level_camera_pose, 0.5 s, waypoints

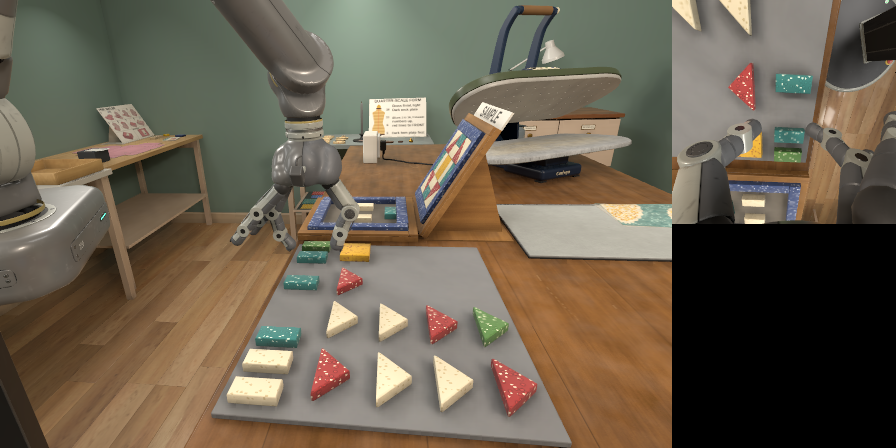R -51 269 627, 1 100 1, -99 1 13, 61, tips 0 -43 175, 30 125 157, 0 41 178, -30 118 163. Base. Camera 340, -1 36 93, 100 4 0
R487567407501600501401501513061t500500500i500500500m500500500r500500500 B500500500

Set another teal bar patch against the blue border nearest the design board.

R483571394500600500401500514061r500506494 B501500500
